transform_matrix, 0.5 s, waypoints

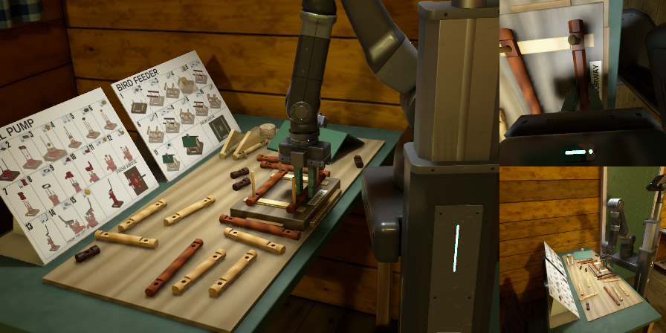R 133 263 55, 0 0 -100, -39 -92 0, 19. Base. Camera -1163 256 669, 92 10 -39, 8 -100 -6
matrix: 0.920 -0.392 -0.002 0.133 -0.392 -0.920 0.001 0.263 -0.002 0.000 -1.000 0.055; gripper: 0.019
base: 0.000 0.000 0.000

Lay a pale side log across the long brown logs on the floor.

matrix: 0.922 -0.386 0.002 0.133 -0.386 -0.922 -0.003 0.263 0.003 0.002 -1.000 0.059; gripper: 0.040
